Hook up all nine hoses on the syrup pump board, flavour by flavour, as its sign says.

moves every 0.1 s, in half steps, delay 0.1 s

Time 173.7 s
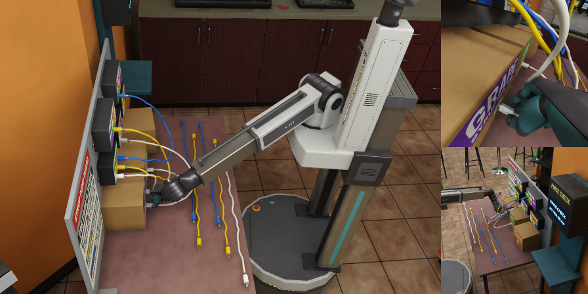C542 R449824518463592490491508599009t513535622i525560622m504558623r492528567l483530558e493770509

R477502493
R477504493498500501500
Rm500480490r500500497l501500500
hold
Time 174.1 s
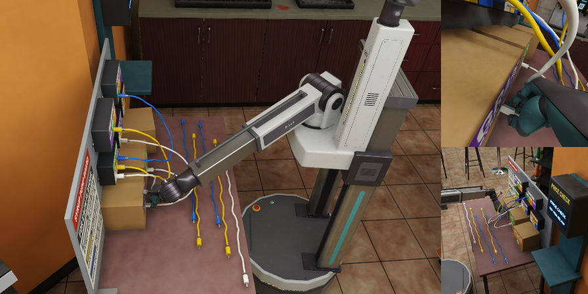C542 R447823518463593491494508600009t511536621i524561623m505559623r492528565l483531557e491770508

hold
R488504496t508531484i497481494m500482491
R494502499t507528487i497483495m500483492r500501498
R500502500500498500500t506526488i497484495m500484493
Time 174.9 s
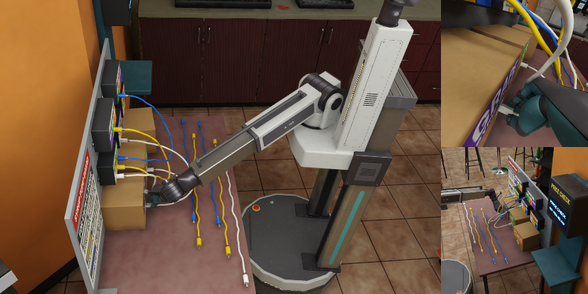C542 R448823518463592491493507599009t514535622i524560622m506558624r492529564l483531556e492769508

Rt504524490m499486493
Ri498487496m499487493
Rt503517493i498491497m499492495r500500502l500500502
Rt502504498i499500500m500501498r499501507l500500505
Rt501495499i500506500m500508499r499500509l500501510
Rt501494500i500506501m500508500r499502510l499501509
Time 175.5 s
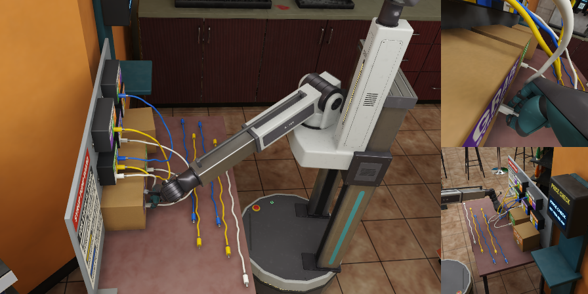C542 R448823518463592490493507599012t514534622i524562623m506560623r492529568l483531559e492769508

Rt501493500i500505500m500508500
R499500503t500496500m500503500r500502504
Rr500501502l500501505
Rt500501500
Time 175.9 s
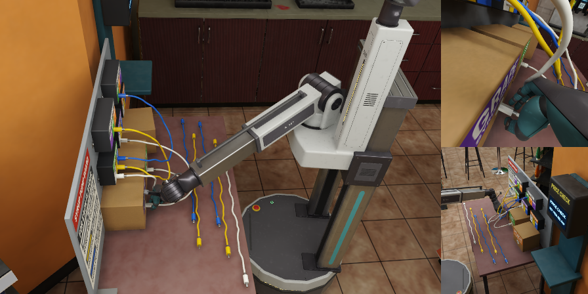C542 R448824518463592490493508599025t515528622i524568623m506568623r491531577l482532567e493770508

hold
hold
Ri499500500
Rm500499500
R499498503i500499500
Ri500499500
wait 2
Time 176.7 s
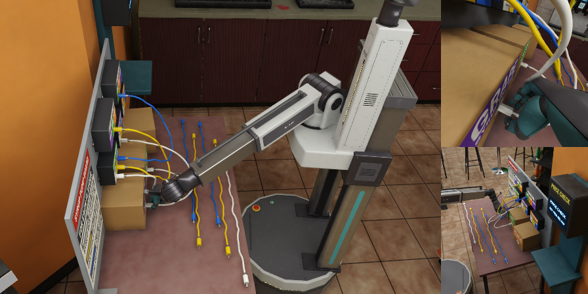C542 R448823518463592490493508599023t515529622i523567623m506566623r491532578l482532570e493769508

R511490503
R524482504
R535474507i501500500
R541468505
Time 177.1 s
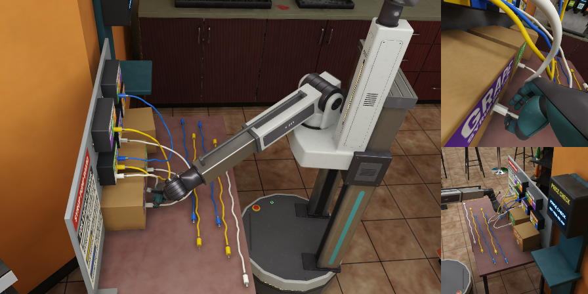C542 R452821518463592490493508599023t515529622i523567623m506566623r491532578l482532570e495768509

R538470505
R526480505
R512490504
R504496502i500499500
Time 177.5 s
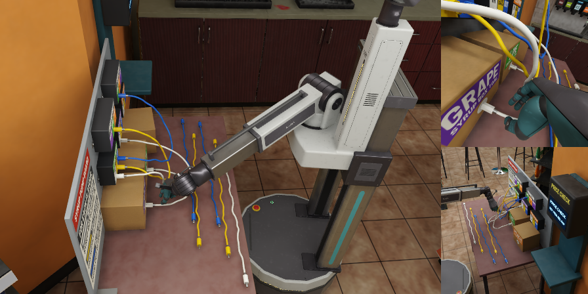C542 R460815519463592490493508599023t515529622i524567623m506566623r491532578l482532570e504762510

Rm500501500
hold
B500501500
B499508500
Ri500501500m501500500 B498521500
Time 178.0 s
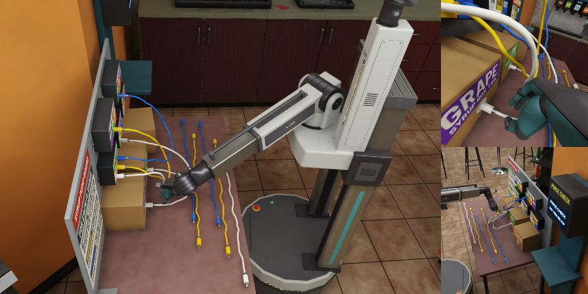C542 R460815519463592490493508599023t515529622i524566623m506567623r491532578l482532570e504762509

B497532500
B497536500
B498532500
R498500504m499500500 B498520500
